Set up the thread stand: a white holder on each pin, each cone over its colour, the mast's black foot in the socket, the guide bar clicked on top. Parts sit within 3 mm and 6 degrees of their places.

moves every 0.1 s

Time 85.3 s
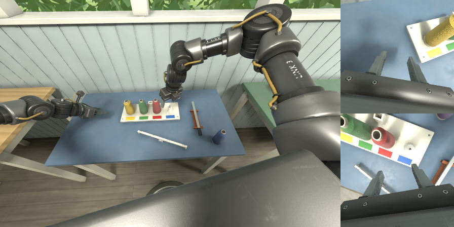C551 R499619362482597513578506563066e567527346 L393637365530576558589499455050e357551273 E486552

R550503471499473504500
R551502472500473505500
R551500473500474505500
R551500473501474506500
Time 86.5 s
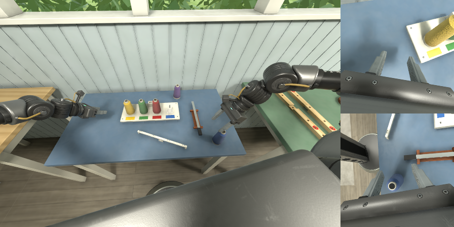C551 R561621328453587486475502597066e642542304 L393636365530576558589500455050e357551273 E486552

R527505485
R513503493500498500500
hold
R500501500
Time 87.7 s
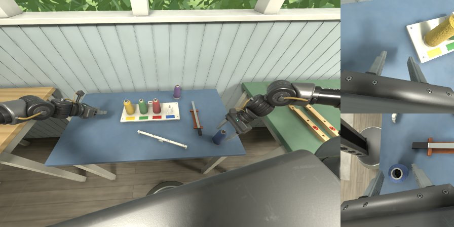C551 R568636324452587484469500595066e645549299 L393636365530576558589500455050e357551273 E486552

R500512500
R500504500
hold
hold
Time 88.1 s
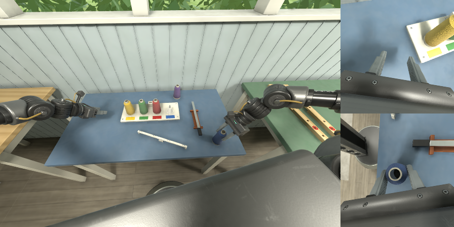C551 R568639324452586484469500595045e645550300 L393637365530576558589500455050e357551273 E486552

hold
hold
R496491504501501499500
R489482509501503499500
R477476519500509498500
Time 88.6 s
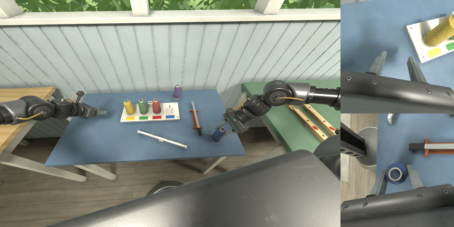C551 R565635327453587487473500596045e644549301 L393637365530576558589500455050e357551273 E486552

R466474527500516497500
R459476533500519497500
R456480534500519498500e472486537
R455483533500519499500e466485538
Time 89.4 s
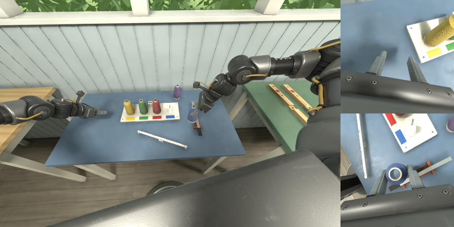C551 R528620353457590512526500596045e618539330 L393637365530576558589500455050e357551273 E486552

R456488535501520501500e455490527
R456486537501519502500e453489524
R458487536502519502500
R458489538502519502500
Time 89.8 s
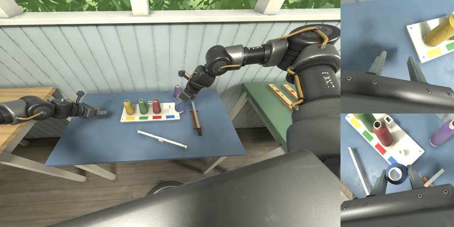C551 R510615369460588525552499585045e598535340 L393637365530576558589500455050e357551273 E486552

R460494537502518503500
R470502528501514502500
R482508517501509501500
R493507508501504501500
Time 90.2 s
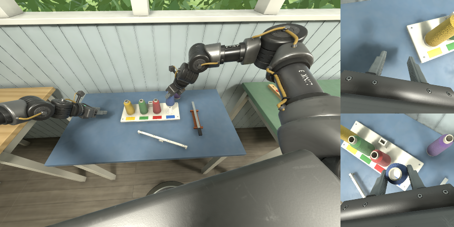C551 R498616379463587533567500575045e582536345 L393637365530576558589499455050e357551273 E486552

hold
hold
hold
hold
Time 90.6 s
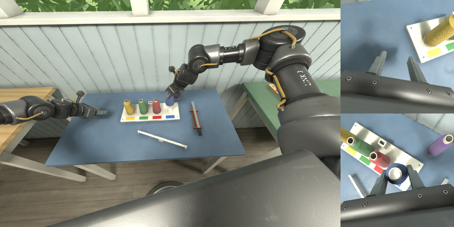C551 R498616380463587534567500574045e581537346 L393637365530576558589500455050e357551273 E486552

R500508500
R501518500
R501529500
R501535500e498522502
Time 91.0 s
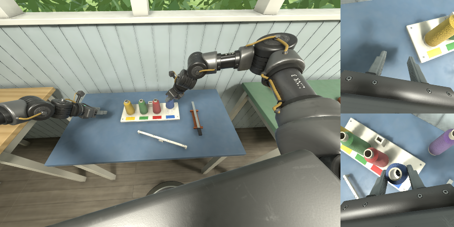C551 R498625380463587533567500575045e581542346 L393637365530576558589500455050e357551273 E486552

R500532499e498520501
R500524499e497515502
R500513500
R501506500500500501521
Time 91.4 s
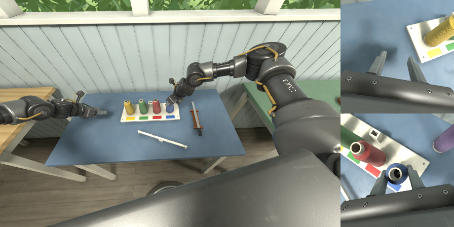C551 R498634380463587533567500575045e580548347 L393637365530576558589500455050e357551273 E486552

hold
R501501500500500500500
hold
hold
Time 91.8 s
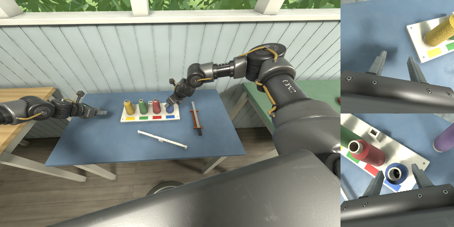C551 R498635380462586533567500575066e580549347 L393637365530576558589500455050e357551273 E486552

hold
R500492499498501500500
R501484498495503499500
R503475497490506498500
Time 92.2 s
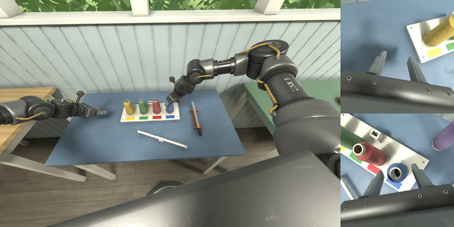C551 R499631379464588530569503573066e580546347 L393637365530576558589500455050e357551273 E486552

R507472496486508498500
R513473495483510497500
R520478493483510496500
R527490492483510495500
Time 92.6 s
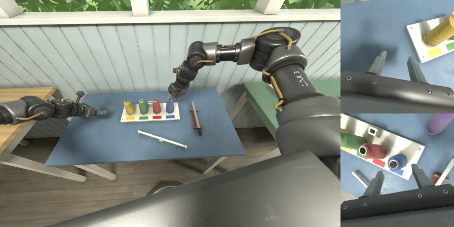C551 R505620377471595513578516560066e580538346 L393637365530576558589500455050e357551273 E486552

R531502491484510495474
R532511492484510494500
R530516492485510493500
R529519493485511493500
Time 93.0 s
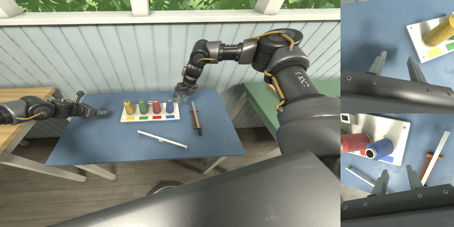C551 R518625373480598495588520543040e582539346 L393637365530576558589500455050e357551273 E486552

R528519494485511493500
R529519495486511492500
R528520495486510491500
R528520495486510490500e483507504
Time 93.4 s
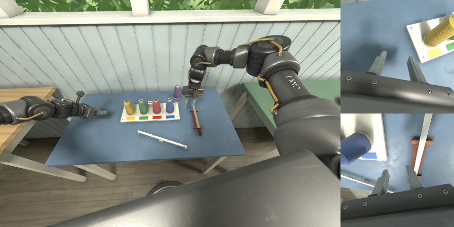C551 R530633371489597476596517524040e579543347 L393637365530576558589500455050e357551273 E486552

R527519494487510489500e479502504
R528519494487510489500e476506503
R526518495488509489500e474514504
R521516496491507491500
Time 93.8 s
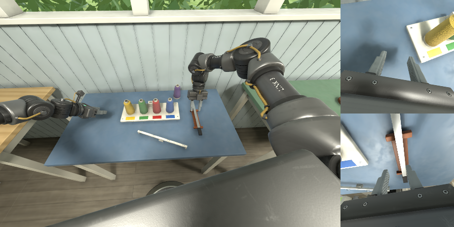C551 R541641369500592460600504509040e570546348 L393636365530576558589500455050e357551273 E486552

R513512497494505493500
hold
R501502499
R500500500500500500500
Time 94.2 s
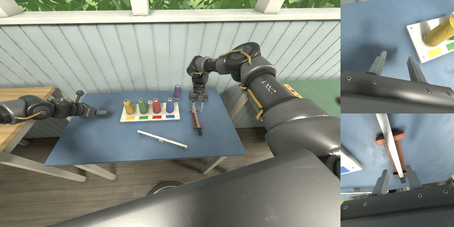C551 R544643368502590456600500505040e565550349 L393636365530576558589500455050e357551273 E486552

hold
hold
R501511499
R501521498
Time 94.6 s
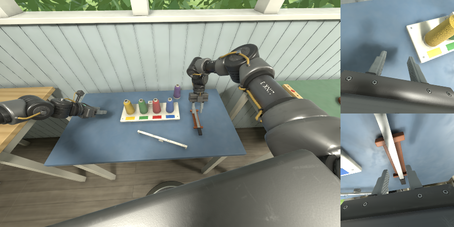C551 R544646368502590456600500505040e565551349 L393636365530576558589500455050e357551273 E486552

R500526499
R500524500500499500460
R500516500
R500506500
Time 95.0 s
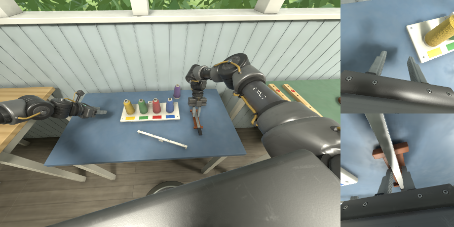C551 R544654368503590456600500506016e561558348 L393636365530576558589499455050e357551273 E486552

hold
hold
hold
hold
R499491501503500500500
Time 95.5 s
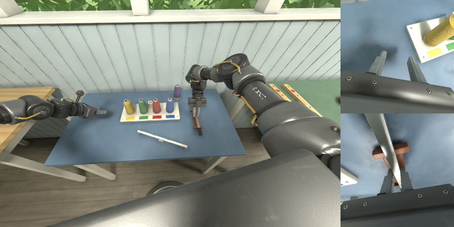C551 R544654368503590456600500506015e561558348 L393636365530576558589500455050e357551273 E486552

R496481502507500500500
R487468505512501501500
R477460508516500501500e525462499
R468458511518500501500e513463498
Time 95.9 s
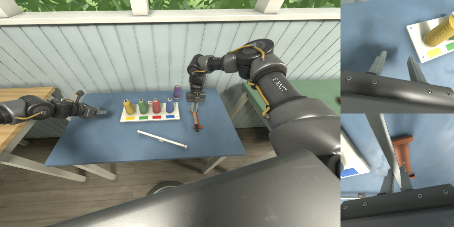C551 R537641371502597475600500506015e572547348 L393636365530576558589500455050e356551273 E486552

R463461511518500501500e502470498
R460464512517500501500e494473498
R460465512517500501500
R460465512518500501500
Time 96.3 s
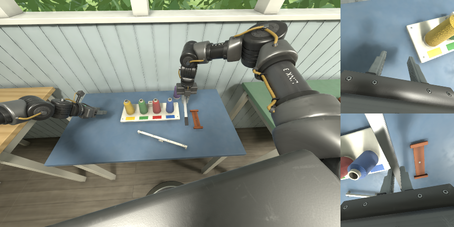C551 R520626376500600500600499506015e570535347 L393637365530576558589499455050e357551273 E486552

R461464512518500501500
R462463512518500501500
R462461512518500502500
R463461511518500501500
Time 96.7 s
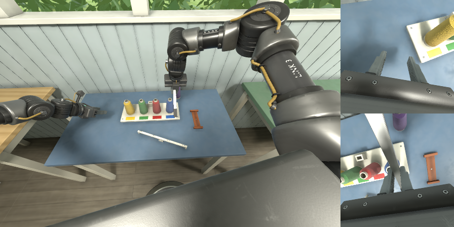C551 R504610381498596527600500505015e561525345 L393636365530576558589500455050e357551273 E486552

R464460511518500501500
R465459511518500501500e469473489
R464459511518500501500e465467484
R462460511519500501500e461470481
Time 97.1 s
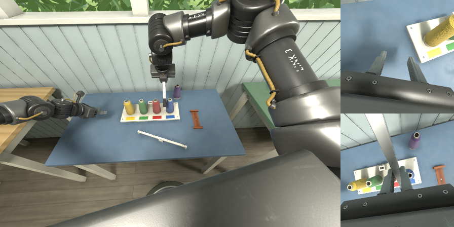C551 R489593386497586551600500505015e548514341 L393637365530576558589500455050e357551273 E486552

R461463512519500501500
R458472512518500501500
R458484513517500501500
R464508512517500501500
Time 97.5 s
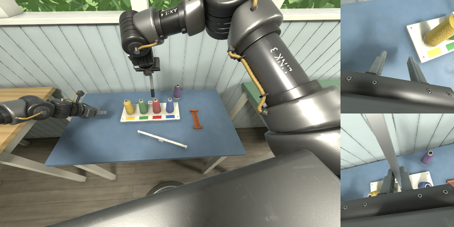C551 R471583391496570571600500505015e531509334 L393636365530576558589500455050e357551273 E486552

R473530509518500501500
R483544507518500501500
R492546505517500501500
R497539502514499501500
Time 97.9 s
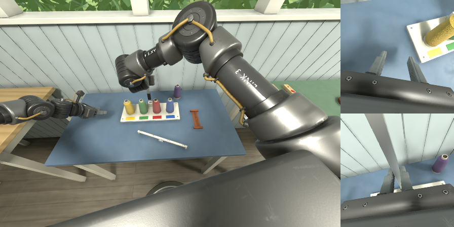C551 R465600393495550586600500505015e517524333 L393636365530576558589500455050e357551273 E486552

R500528500510499500500e489534503
R501514499505500500500e498522504
Re498508501
R501501500
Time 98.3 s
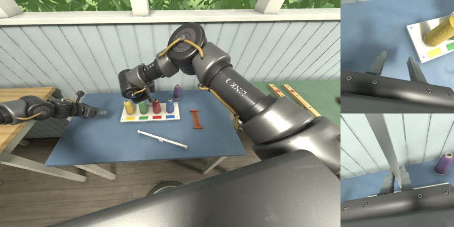C551 R465605393495544590600500506015e514534334 L393637365530576558589500455050e357551273 E486552

hold
hold
hold
R501500500
R502500500
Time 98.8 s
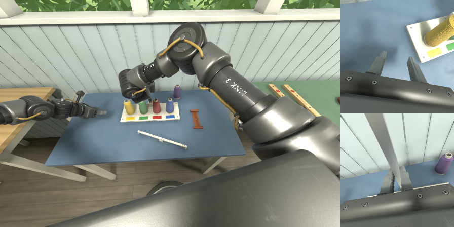C551 R465606394495544590600500506015e514534334 L393637365530576558589500455050e357551273 E486552

hold
hold
hold
R500505500
R500510500
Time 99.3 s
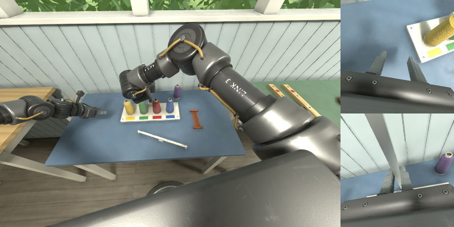C551 R465607394495544589600500506015e514534334 L393636365530576558589500455050e357551273 E486552

R500512500501500500500
R500510500e501514503
R500506499
hold
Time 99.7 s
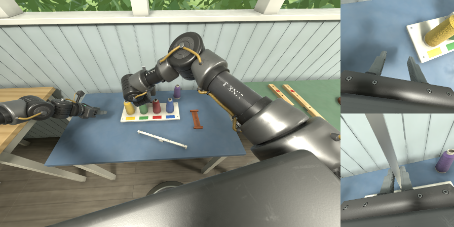C551 R465611394495544590600500506015e514539335 L393637365530576558589499455050e357551273 E486552

hold
hold
hold
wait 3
R500505499
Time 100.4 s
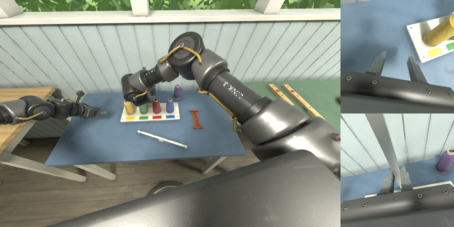C551 R465611394495544590600500506015e514539335 L393637365530576558589500455050e357551273 E486552

R500511499e502511501
R500514500e502516503
R500513500e503515503
R501511500e501511502
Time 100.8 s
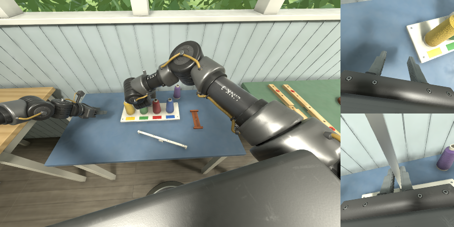C551 R465616393495544590600500506015e514544335 L393637365530576558589500455050e357551273 E486552

R501508500500500500525e500508502
R500504500
hold
hold
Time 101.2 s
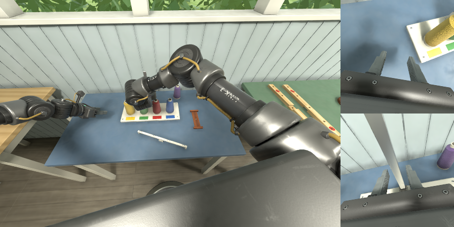C551 R465618394495544590600500506040e515547336 L393637365530576558589500455050e357551273 E486552

R501500500
hold
hold
R500500500
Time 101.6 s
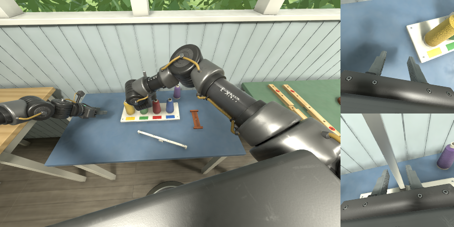C551 R465618394495544590600500506040e515547336 L393637365530576558589500455050e357551273 E486552

hold
hold
hold
hold
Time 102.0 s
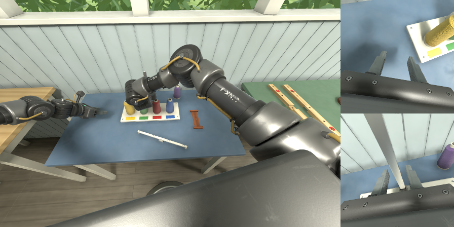C551 R465618394495544590600500506040e515547336 L393637365530576558589500455050e357551273 E486552

hold
hold
hold
hold
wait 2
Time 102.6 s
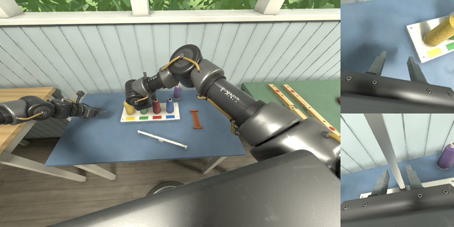C551 R465618394495544590600500506040e515547336 L393637365530576558589500455050e357551273 E486552

hold
R500493496499498499500
R501485491497496498500
R502476484494493496500
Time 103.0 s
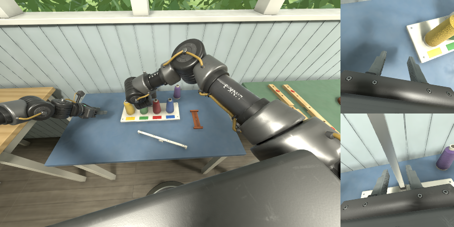C551 R465614391492546588600498510040e516543336 L393637365530576558589499455050e357551273 E486552

R502473476491489494500
R505476470490486493500
R508483465490485493503
R511496462491485493500
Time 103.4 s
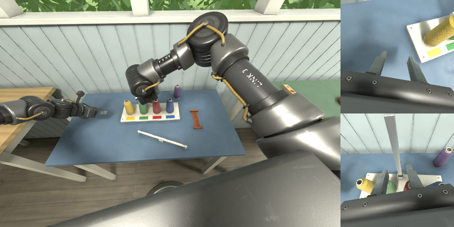C551 R467606378481559579595491530043e526530339 L393637365530576558589499455050e357551273 E486552

R512507461491485493500e520486504
R512516462491485494500e519495505
R512521464492485494500
R512525465492484495500
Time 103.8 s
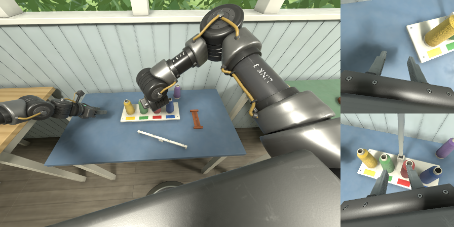C551 R473612362471569566585488551043e534526342 L393636365530576558589499455050e357551273 E486552

R512527466492483495500
R512528468492483496500
R511529468492484496500
R511529468493483497500
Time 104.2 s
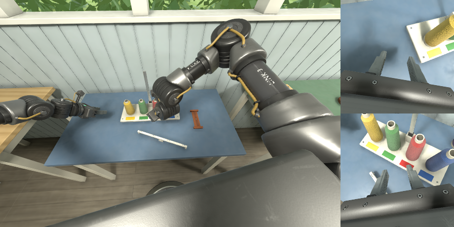C551 R477624349461578549570489571043e545534346 L393636365530576558589500455050e357551273 E486552

R511528468494483498500
R512528468494483498500
R512527468494482499500e534529504
R513525467494482499500
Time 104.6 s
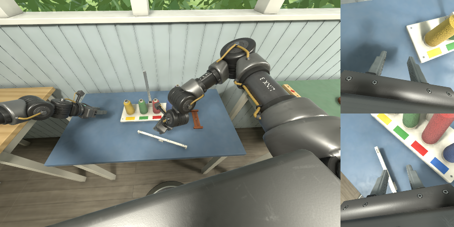C551 R482636335453582532549494587043e557546348 L393636365530576558589499455050e357551273 E486552

R514522467494483500500
R511517474495486500500
R507513483497491500500
R502507492499495500500
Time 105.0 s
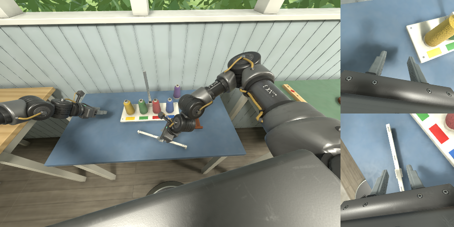C551 R486643326449584519533499594043e568556348 L393636365530576558589500455050e357551273 E486552

hold
R500500500
hold
hold
